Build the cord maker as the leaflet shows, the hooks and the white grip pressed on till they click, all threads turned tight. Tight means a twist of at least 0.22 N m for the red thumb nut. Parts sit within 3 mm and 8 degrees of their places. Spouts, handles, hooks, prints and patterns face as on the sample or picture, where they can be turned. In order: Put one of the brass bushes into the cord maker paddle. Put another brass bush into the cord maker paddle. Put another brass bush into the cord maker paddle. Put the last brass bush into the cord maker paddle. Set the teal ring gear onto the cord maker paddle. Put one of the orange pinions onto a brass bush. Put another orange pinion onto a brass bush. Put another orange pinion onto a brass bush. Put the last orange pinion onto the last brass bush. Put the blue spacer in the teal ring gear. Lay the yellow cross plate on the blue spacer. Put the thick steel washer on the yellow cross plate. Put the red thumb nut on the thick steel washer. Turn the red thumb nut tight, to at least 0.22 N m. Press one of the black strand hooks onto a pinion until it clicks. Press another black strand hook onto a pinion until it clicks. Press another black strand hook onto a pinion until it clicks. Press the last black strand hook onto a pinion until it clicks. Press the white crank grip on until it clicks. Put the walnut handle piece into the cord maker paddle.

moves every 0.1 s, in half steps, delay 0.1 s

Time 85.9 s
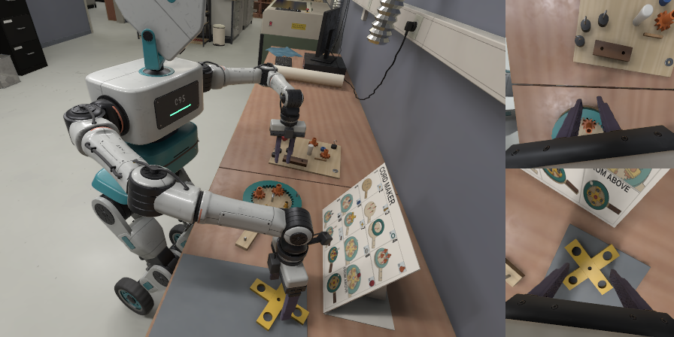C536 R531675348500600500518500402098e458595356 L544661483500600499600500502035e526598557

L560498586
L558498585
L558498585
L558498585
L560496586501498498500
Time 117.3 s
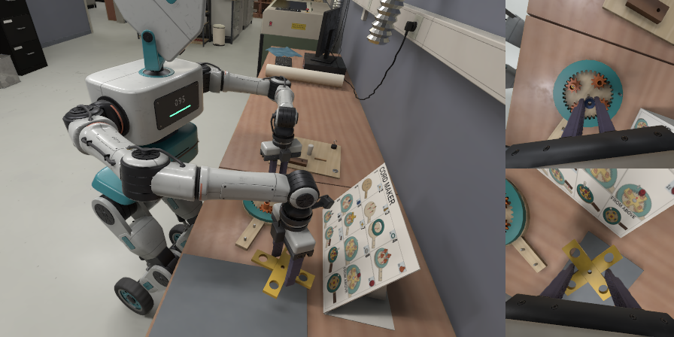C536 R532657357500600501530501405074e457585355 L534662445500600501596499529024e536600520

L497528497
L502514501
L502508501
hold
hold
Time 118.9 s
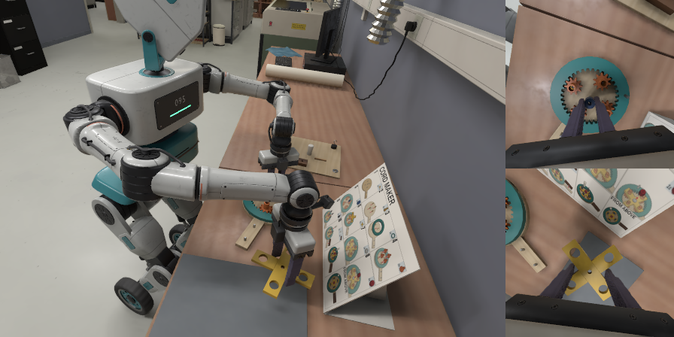C536 R532657357500600501530501405074e457585355 L533669445500600500596500529024e536604520

L500506500
L500502500
hold
hold
L500508500
L500516500
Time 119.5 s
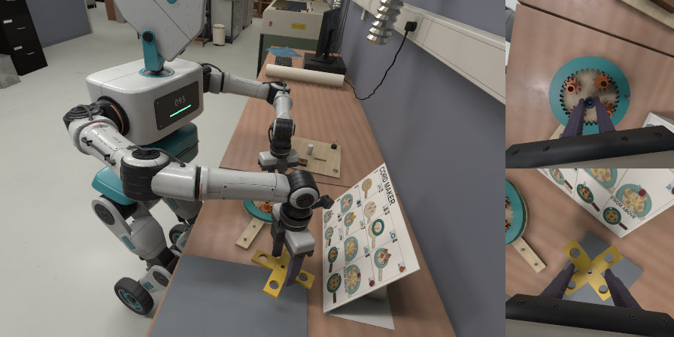C536 R532657357500600501530500405074e457585355 L534670445500600500596500529024e536604520

L500524500
L500526500
L500532500
L500542500
L500546500
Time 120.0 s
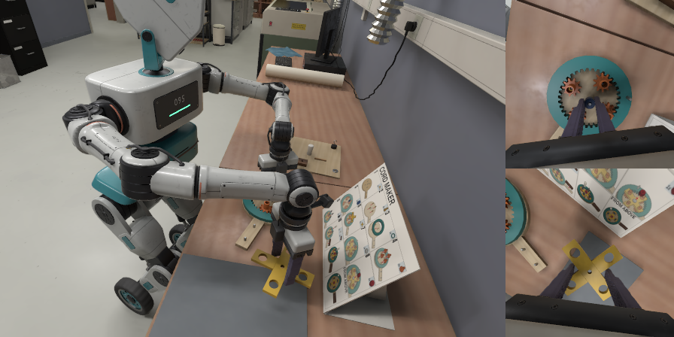C536 R531657357500600500530500405074e457585355 L534673445501600499596499529024e535605520

L500548500501500502510
hold
hold
hold
hold
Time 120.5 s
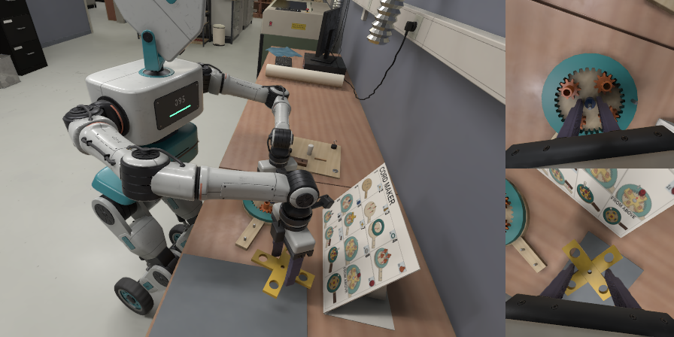C536 R532657357500600501530500405074e457585355 L534679444500600500596500529034e535608519

hold
hold
L499488502
R499498502 L499474502
R500498516 L500456500
R501500535 L502446501500498500507
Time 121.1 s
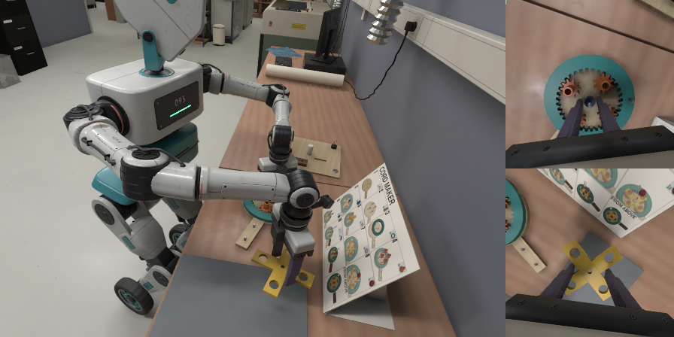C536 R532657357500600501530501405074e457585355 L534675445500600500596500529034e535607520

R501500566 L511440507498494499500
R503498592 L523444516496490499500
R503498606 L546462531494486498500
R503500608 L568484549494484498500
R502500610 L580498556494484498500
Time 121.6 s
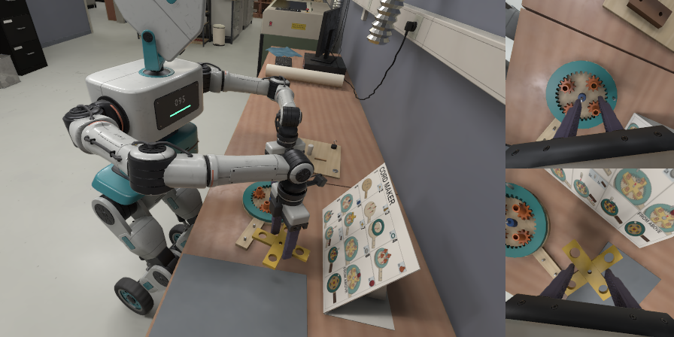C536 R532657379500600500530500405074e459584358 L541662450501600497593500537041e536601525

R502500610 L584502559495484497500
R502500610500500500500 L586502560495484497500
R503500608 L585502562495486497500
R503500608 L583504561495486497500
R503500608 L584504559495484495500
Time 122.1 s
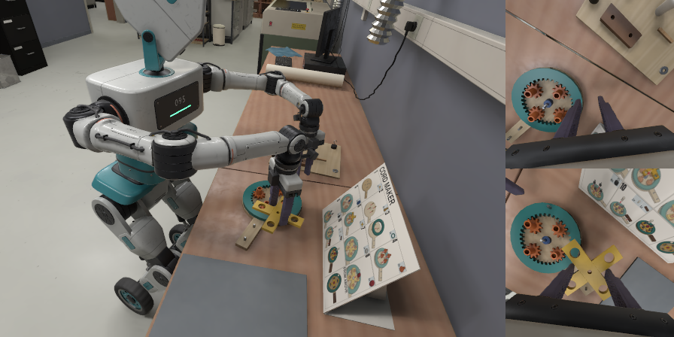C536 R533657409500600500530500405074e468583369 L564662466504600492587500550041e533601540

R502500610 L586502560495484495500e491492527
R503502608 L585502562495484495500
R504506602 L586502560495484495500
R503514592 L586504560495484495500
R502530563 L586502560495486495500
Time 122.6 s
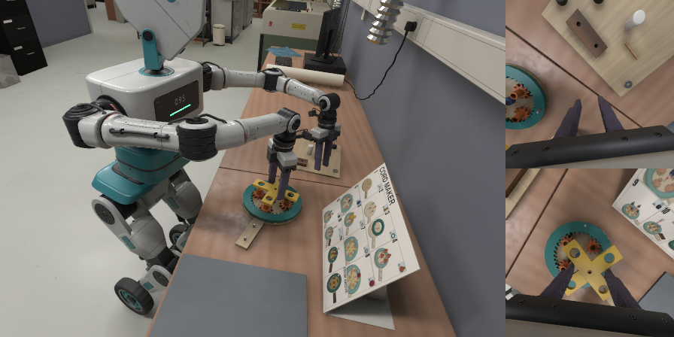C536 R534659437500600500530500405074e476583387 L587663482509599488578500562041e531600546

R502544533 L584502559495486495500
R501540513 L578508556495484495500
R499528504 L571516552495484495500
R500516500 L551532536497490495500
L527546517
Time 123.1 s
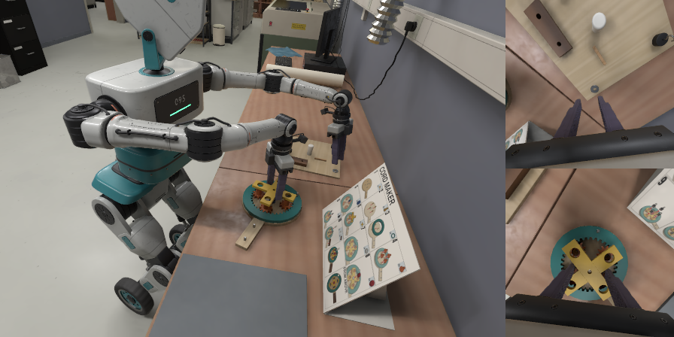C536 R534668444500600500530500405074e479588394 L608666498515598484569501573041e532601544

R501502498 L509542504
L502528501
L500516500
L500508500
hold
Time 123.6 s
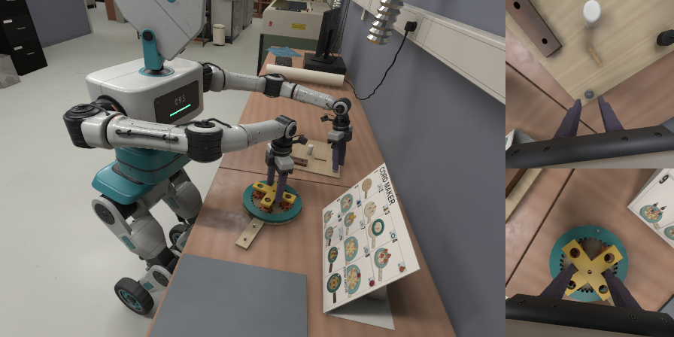C536 R534668444500600500530500405074e479589394 L610674499516598485569500573041e532604542

hold
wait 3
R498502501 L500506500
R497504503 L501514498
R497506503 L501522498
R499506502 L501524498
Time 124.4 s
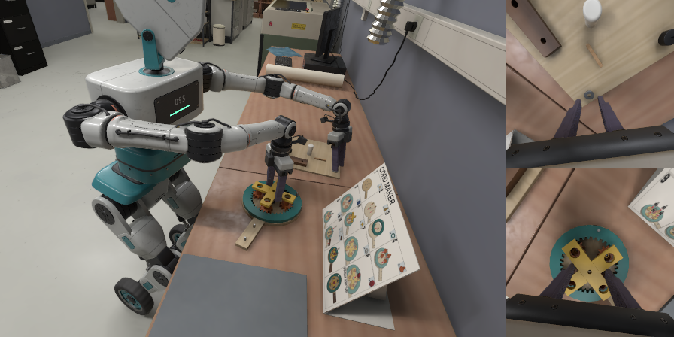C536 R534669444500600500530500405074e479589394 L610676499516598485569500573041e532605542

R500508500 L500518500
R500508500 L502510501
hold
hold
L500500500500500500480
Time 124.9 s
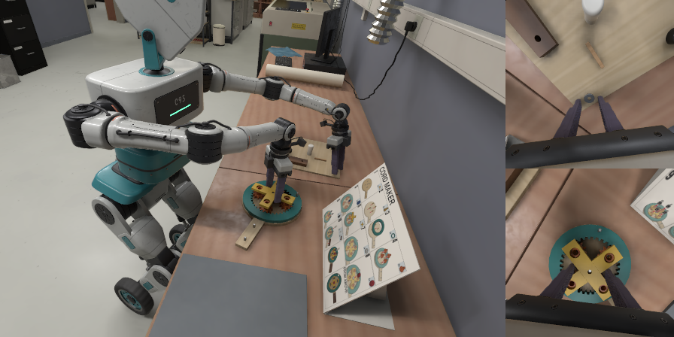C536 R533671445500600500530500405074e479590394 L610680499516598485568500573041e532606540

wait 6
L500500500500500500495
hold
hold
R500506500
R500514500
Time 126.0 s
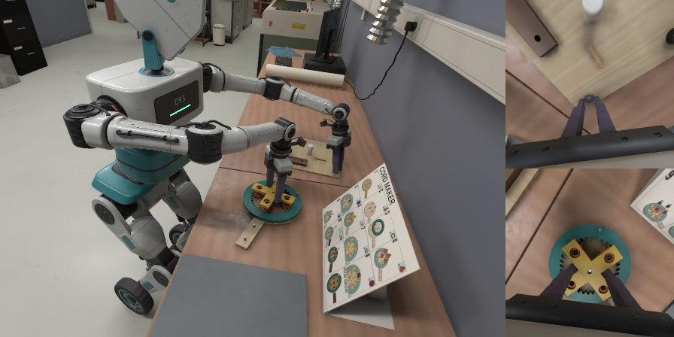C536 R533671445500600500530500405074e479590394 L610680499516598485569500573024e532606540

R500520500
R501522498
R500516500
R502508501500502500510
hold
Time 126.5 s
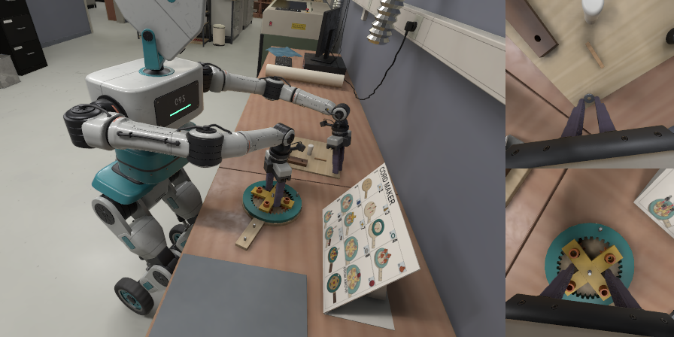C536 R534676445500600500530500405074e479593395 L610680499516598485569500573024e532606540

R500502500500500500500
hold
hold
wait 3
R500492500
R500482500
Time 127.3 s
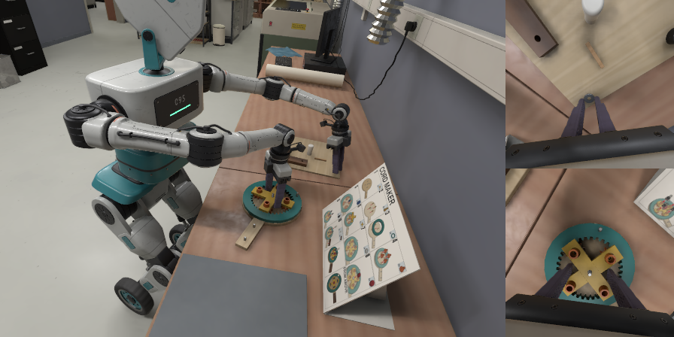C536 R534676445500600500529500404084e479593395 L610680499516598485569500573024e532606540

R500470500
R501460498500502500468 L500498500
R498452491500516500500 L498490499
R494450482500530500500 L498476499
R490462468500536500500 L493454494
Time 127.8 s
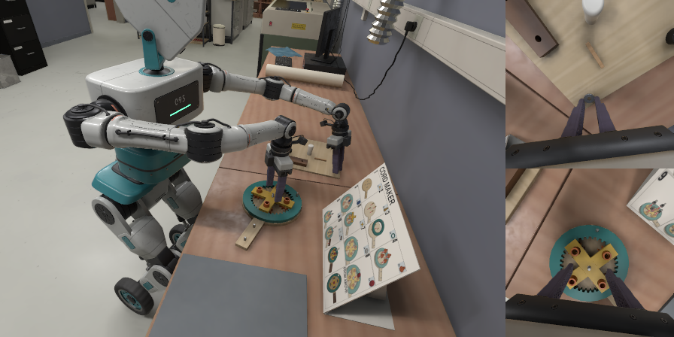C536 R534667444500600500525500403068e479588393 L610679499516598485569500573024e532606541

R487476453499538502500 L485438488
R485488440499538502500 L460440471
R482494433500536500500 L437452455
R481496431500536500500 L422472444
R481496429500538500500 L417486439
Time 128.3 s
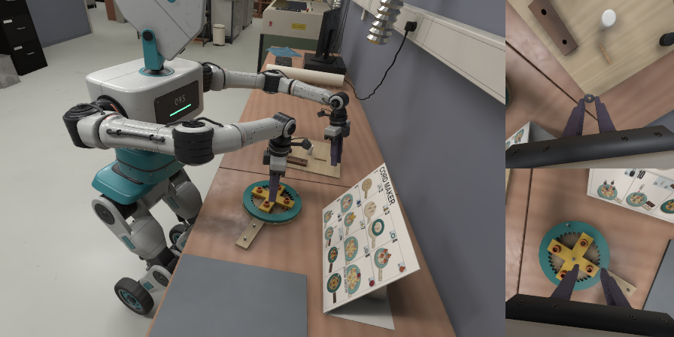C536 R530661431500600500490500400052e474583381 L602665493517597485568500573024e530601547

R481498429499538502500 L415492438
R481498431499538502500 L413492436e499492504
R481496431500538500500 L413492436
R481496429500536500500 L415490437
R481498431499536502500 L415492437
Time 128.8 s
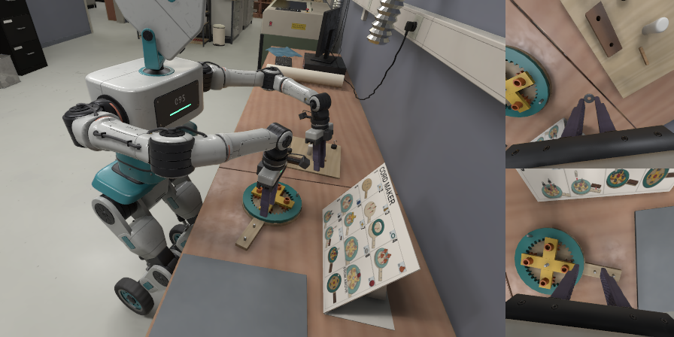C536 R525660411500600500455500410052e466580366 L579662476517597485568500573024e529600550

R483498431499538502500 L415492437
R483496431500538500500 L413492438
R481496429500536500500 L415490438
R481496429500536500500 L415490437
R481498431499538502500e464490472 L415492437
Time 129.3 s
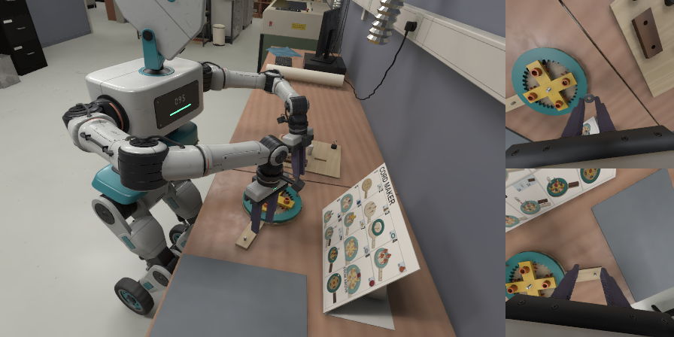C536 R520659392500600501427501431052e455579355 L556660459516597485568500573024e532601543

R481498431499538502500 L420498442e515496444
R482496433498536499500 L429506448e511500443
R486496445498530499500 L450524462
R490498458500522500500 L473542478
R495500478499512502500 L489542493
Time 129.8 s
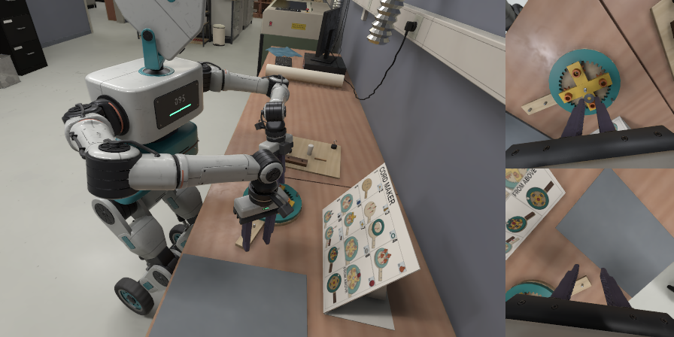C536 R515658376500600500410501457052e446578348 L537660445516598485569500573024e535602529

R498500493 L496528499
L500516500
L502508501
hold
hold
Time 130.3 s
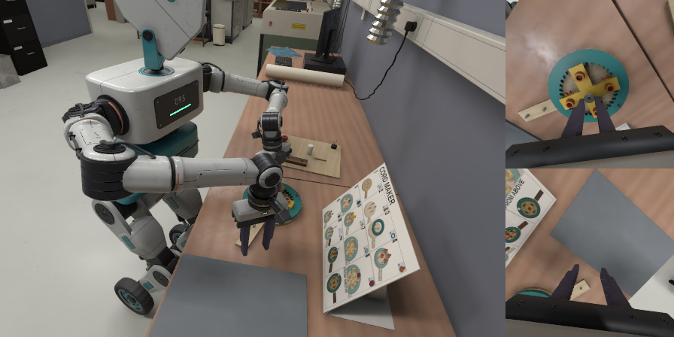C536 R514658372500600500407500464052e445578347 L535668443516598485569500573024e535605528

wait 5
L501502498
L501506496
L501508498
L500508500
L500508500
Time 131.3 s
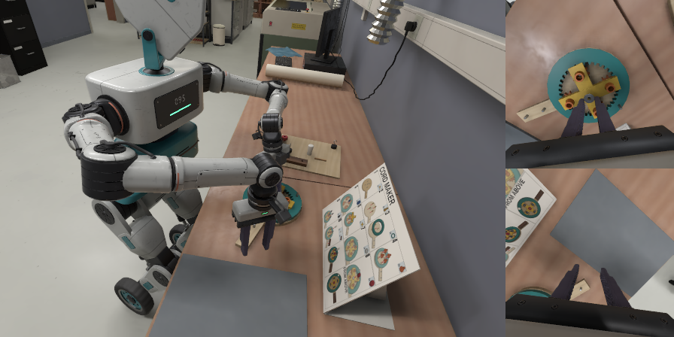C536 R514658372500600500407500464052e445578347 L535669443516598485568500573024e535606528

L500508500
hold
hold
hold
L501508498
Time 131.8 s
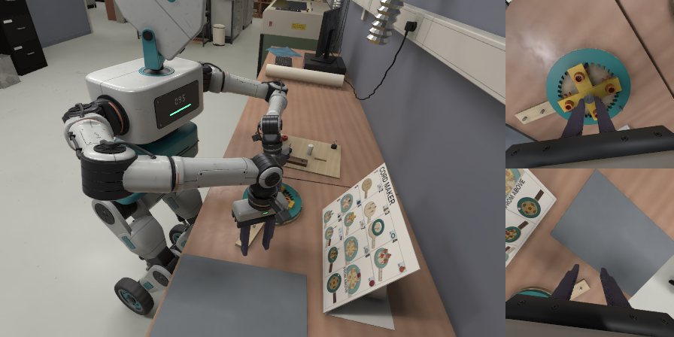C536 R514658372500600500407500464052e445578347 L535670443516598485569500573024e535607528

L501514498
L500514500
L500508500500500500510
L500504500
hold
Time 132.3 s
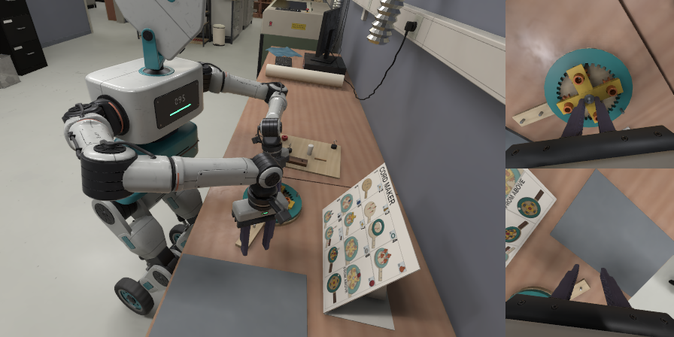C536 R514658372500600500407500464052e445578347 L535673443516598485568500573024e534608528

hold
hold
hold
R500500500500514500500 L500496500
R500500500500528500500 L500490500
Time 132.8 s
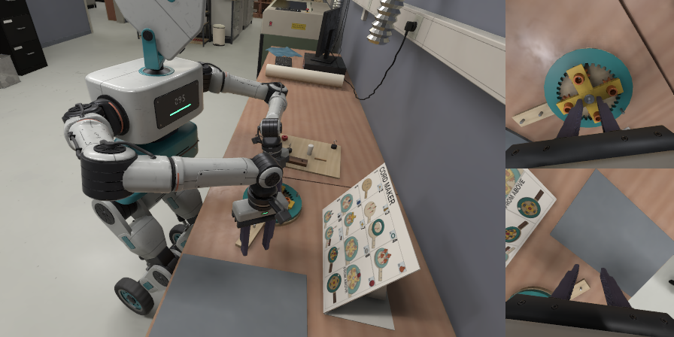C536 R514658372500600500406500465052e445578347 L535673443516598485568500573034e534608527

R500500500500534500500 L500480500
R500500500500532500500 L499472502500500500513
R500500500500520500500 L503456513502496501500
L506448531503492503500
L512462559503492505500
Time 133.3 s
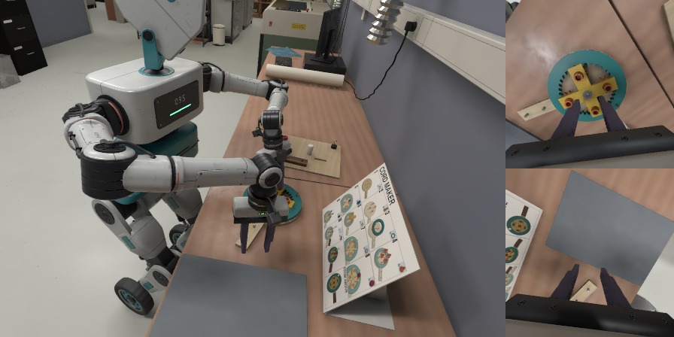C536 R514658372500600500401500489052e445578347 L536665445516598486567500574047e535605528

L517484587503492505500
L519498602503490503500
L520500605505490503500
L520500605505490505500
L520500606505490505500
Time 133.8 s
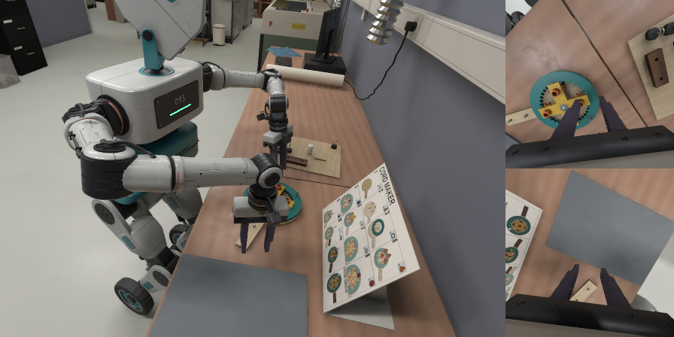C536 R514658372500600500401500489052e445578347 L540661466514599489561500579047e530601548

L520502606503490505500
L520502606503490505500
L520500606505492505500
L518502604505492505500
L518502604505490503500
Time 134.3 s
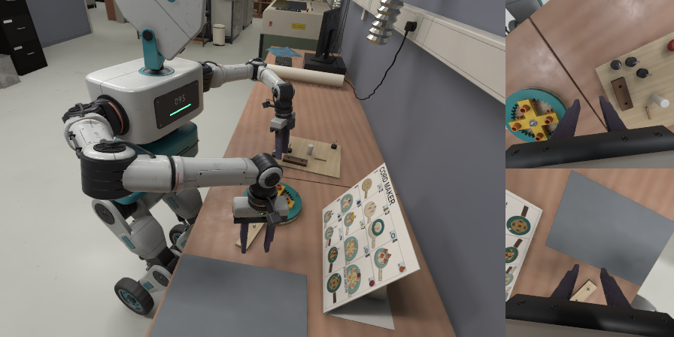C536 R514658372500600500401500489052e445578347 L545661495510599493554501584047e515597571

L520500605503490503500
L520500606503490505500
L520502606503490505500
L520500605503490505500
L520500605505490505500
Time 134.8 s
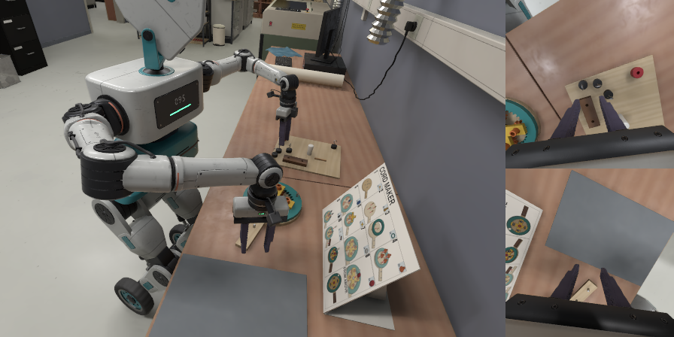C536 R514658372500600500401500489052e445578347 L550662524506600496546501589047e499592585

L518502604505490505500e466494518
L518502604503490505500e469498517
L517506600503492505500
L517514591503492503500
L512532563
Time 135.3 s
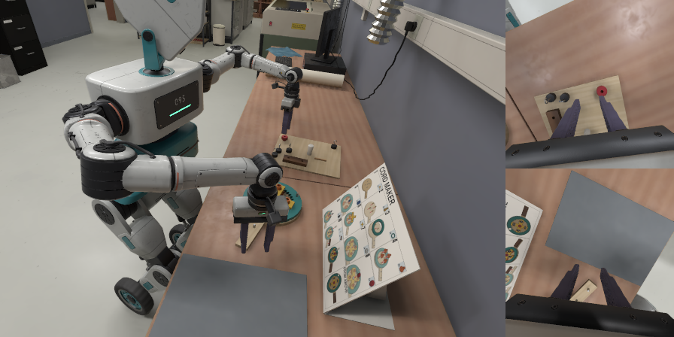C536 R514658372500600500401500489052e445578347 L556663555501600499537501593047e489590589

R500500500 L506544533502498501500
L503542513
L501528502
L501516498
L501508498
